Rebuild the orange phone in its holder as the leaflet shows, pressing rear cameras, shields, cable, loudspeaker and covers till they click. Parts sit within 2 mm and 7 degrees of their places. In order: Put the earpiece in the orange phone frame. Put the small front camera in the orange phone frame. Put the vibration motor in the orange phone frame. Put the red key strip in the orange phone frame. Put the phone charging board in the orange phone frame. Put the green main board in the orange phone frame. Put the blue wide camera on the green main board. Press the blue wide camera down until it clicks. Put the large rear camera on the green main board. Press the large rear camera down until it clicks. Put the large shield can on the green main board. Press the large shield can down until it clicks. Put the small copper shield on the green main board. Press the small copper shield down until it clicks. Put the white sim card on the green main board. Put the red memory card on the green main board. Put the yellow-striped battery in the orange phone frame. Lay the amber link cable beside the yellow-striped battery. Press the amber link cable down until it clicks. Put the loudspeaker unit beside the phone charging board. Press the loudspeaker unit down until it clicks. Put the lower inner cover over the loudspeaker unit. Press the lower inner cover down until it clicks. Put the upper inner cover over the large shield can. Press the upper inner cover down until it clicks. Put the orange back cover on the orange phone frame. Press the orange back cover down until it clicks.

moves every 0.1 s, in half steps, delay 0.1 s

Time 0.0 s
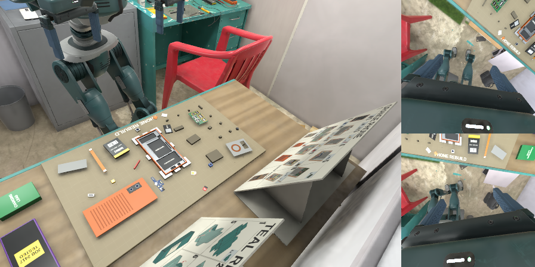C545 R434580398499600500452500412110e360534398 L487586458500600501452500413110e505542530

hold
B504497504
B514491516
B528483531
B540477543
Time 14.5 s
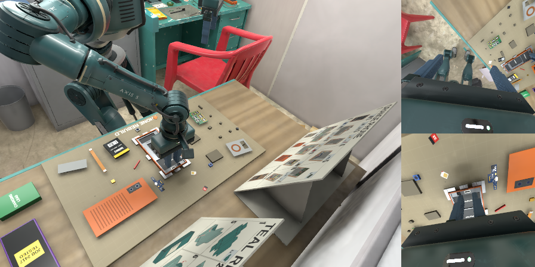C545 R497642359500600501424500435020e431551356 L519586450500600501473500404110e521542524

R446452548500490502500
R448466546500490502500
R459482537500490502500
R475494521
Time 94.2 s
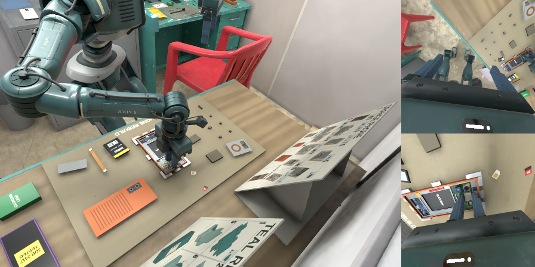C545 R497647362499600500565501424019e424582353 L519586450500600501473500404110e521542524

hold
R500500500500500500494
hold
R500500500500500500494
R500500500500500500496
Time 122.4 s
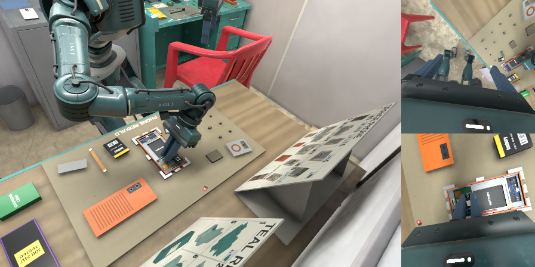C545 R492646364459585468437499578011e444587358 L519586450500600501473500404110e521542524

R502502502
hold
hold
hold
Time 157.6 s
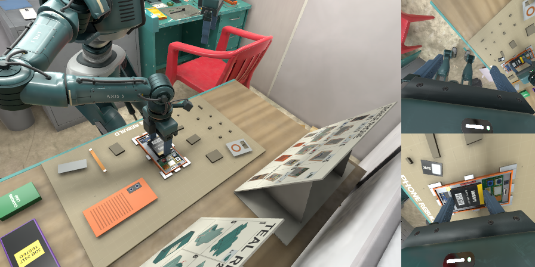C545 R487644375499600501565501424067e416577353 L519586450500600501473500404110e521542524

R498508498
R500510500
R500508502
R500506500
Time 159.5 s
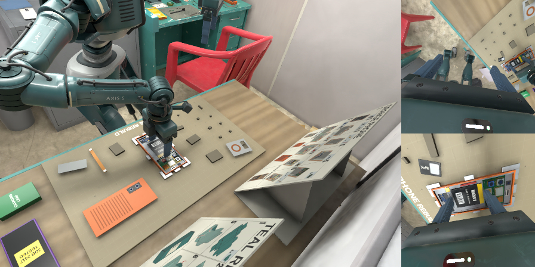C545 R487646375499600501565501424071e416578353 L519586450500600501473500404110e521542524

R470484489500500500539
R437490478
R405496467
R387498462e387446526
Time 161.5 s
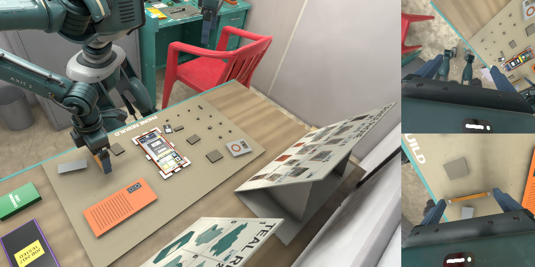C545 R444645360499600500565501424110e378555367 L519586450500600501473500404110e521542524

R500512498
R500510500
hold
hold
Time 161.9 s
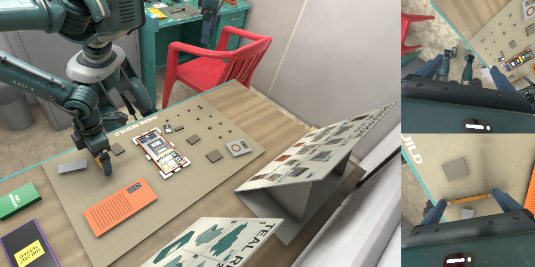C545 R444647360498600500565501424110e379556366 L519586450500600501473500404110e521542524

hold
R500500500500500500497
hold
R500500500500500500497
hold
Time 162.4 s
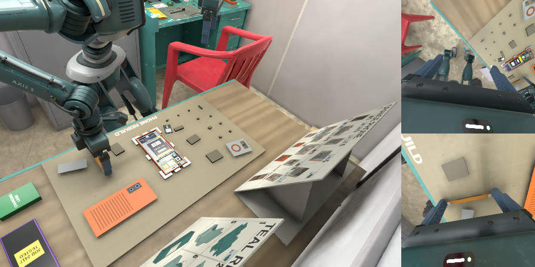C545 R444647360498600500565501424107e379556366 L519586450500600501473500404110e521542524

R500500500500500500497
hold
R500500500500500500497
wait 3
R500488500
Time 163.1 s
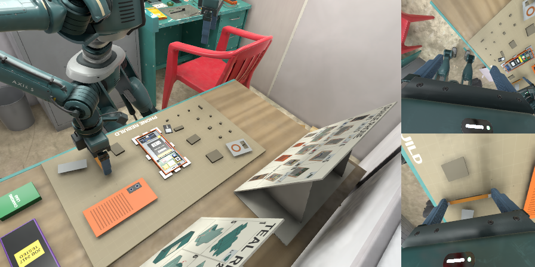C545 R444647360498600500565501424101e379556366 L519586450500600501473500404110e521542524

R504478500
R520476505
R542480513
R577486527
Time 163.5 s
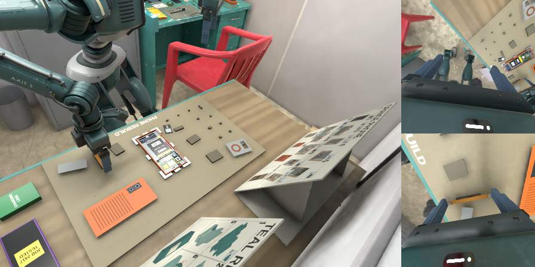C545 R445644360499600500565501424101e379556366 L519585450500600501473500404110e521542524

R609494536
R625500540
R621504538
R593508531
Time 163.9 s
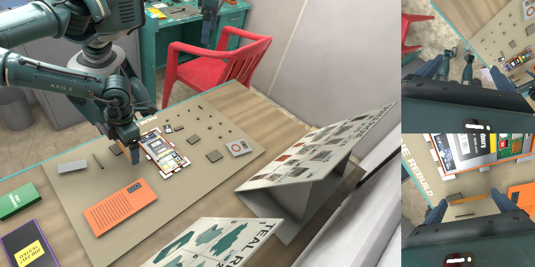C545 R466642367498600500565501424101e395566357 L519586450500600501473501404110e521542524

R559512520
R528514509
R508510502
R500506500
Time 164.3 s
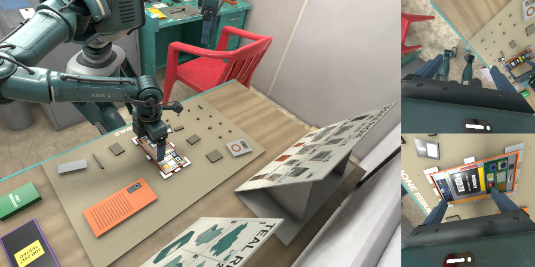C545 R480645372498600500565501424101e410575353 L519586450500600501473500404110e521542524

hold
hold
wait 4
R500502500
R500506500
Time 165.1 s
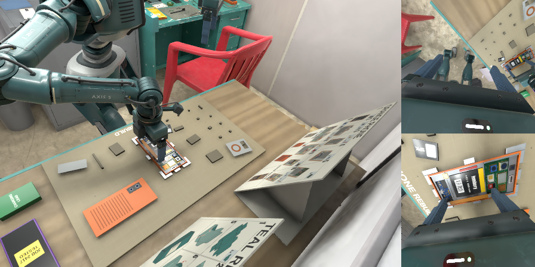C545 R480645372499600500565501424101e410575353 L519586450500600501473500404110e521542524

R500508500
R500508500
R500506500
hold
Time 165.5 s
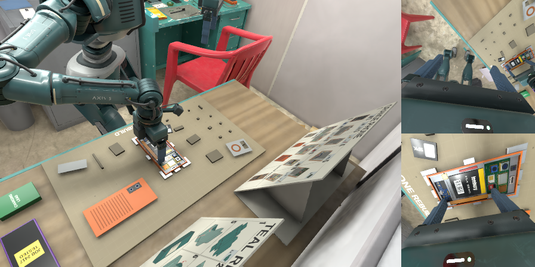C545 R480647372499600500565501424101e410575353 L519586450500600501473500404110e521542524

R500502500
hold
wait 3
R500500500500500500503
hold
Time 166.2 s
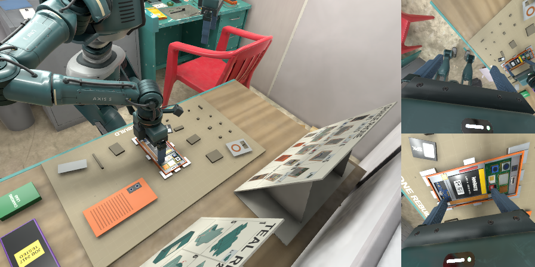C545 R480647372499600500565501424101e410575353 L519586450500600501473500404110e521542524

hold
hold
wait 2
R500492500
R500486500
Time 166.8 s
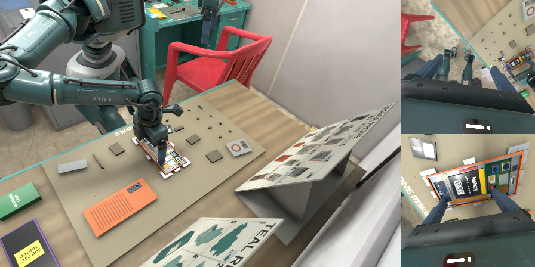C545 R480647372499600500565501424104e410575353 L519586450500600501473500404110e521542524

hold
hold
hold
R500500500500500500497
hold
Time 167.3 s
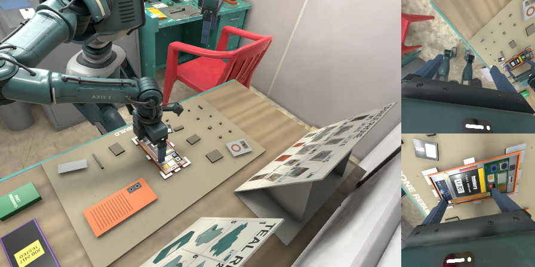C545 R480646372499600500565501424104e410575353 L519586450500600501473500404110e521542524

hold
R500500500500500500497
hold
R500500500500500500497
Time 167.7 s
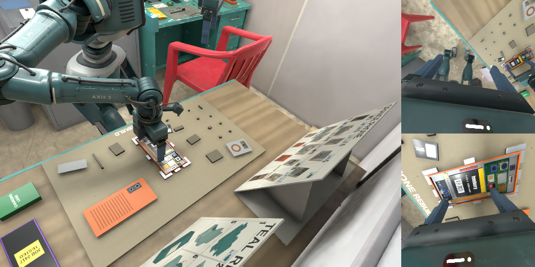C545 R480646372499600500565501424098e410575353 L519586450500600501473500404110e521542524

hold
R500500500500500500497
hold
R500500500500500500497
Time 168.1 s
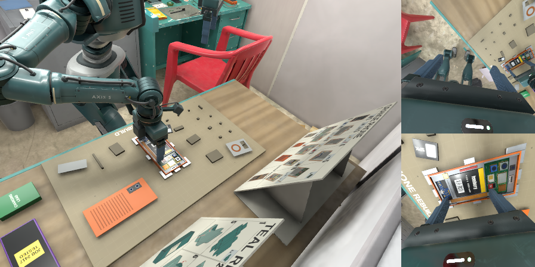C545 R480646372499600500565501424092e410575353 L519586450500600501473500404110e521542524

hold
R500500500500500500497
hold
hold
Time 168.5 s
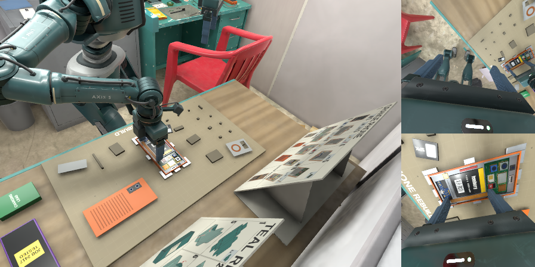C545 R480646372499600500565501424086e410575353 L519586450500600501473500404110e521542524

R500502500
R500506500
R500510500
R500512500500500500497
R500514500
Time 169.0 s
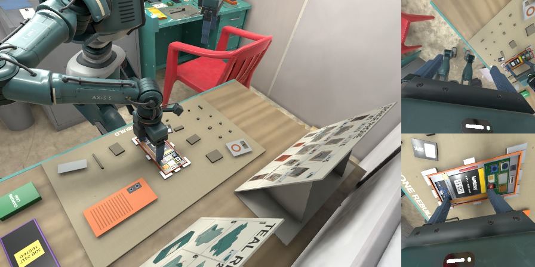C545 R480646372499600500565501424086e410575353 L519585450500600500473500404110e521542524

R500518500
R500522500
hold
hold
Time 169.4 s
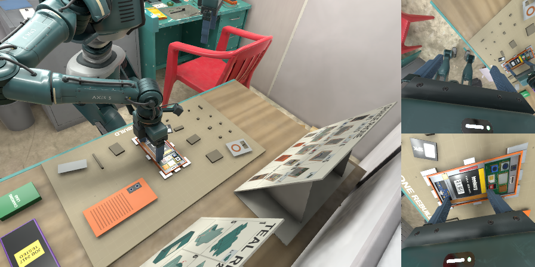C545 R480647372499600500565500424085e410575353 L519585450500600500473500404110e521542524

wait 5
R500506500
R502492502502502500500
R506482512502506500500
R513476528500512500497e516498497
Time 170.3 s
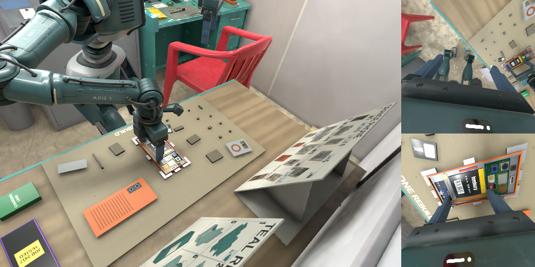C545 R480646372498600500564501423083e410575353 L520586450500600501474501404110e521543524

R524482557500522500500e538504495
R535490577500532500500e562518498
R539498589500538500500
R537502587500538500497
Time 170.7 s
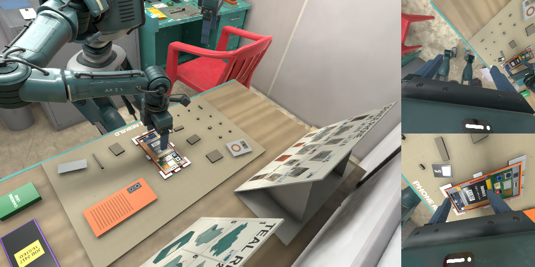C545 R485642383499600500552501414080e418577353 L519585450500600501473501404110e521542524

R528506567500528500500
R519510543500518500497
R507512518
R502510506500502500497
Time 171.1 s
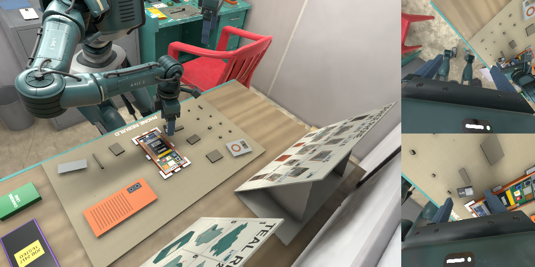C545 R491643397499600500533501405074e431583354 L519586450500600501473500404110e521542524

R500506500
R500502500500500500497
hold
R500500500500500500497
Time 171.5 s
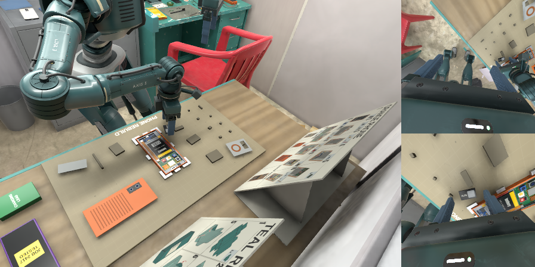C545 R491645398499600500532501405068e431583354 L519586450500600501473500404110e521542524

hold
R500500500502500500497
hold
R500500500500500500497
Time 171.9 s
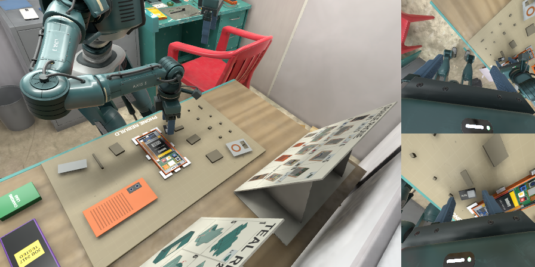C545 R491645398499600501532501405062e431583354 L519586450500600501473500404110e521542524

hold
R500500500500500500497
hold
R500500500500500500497
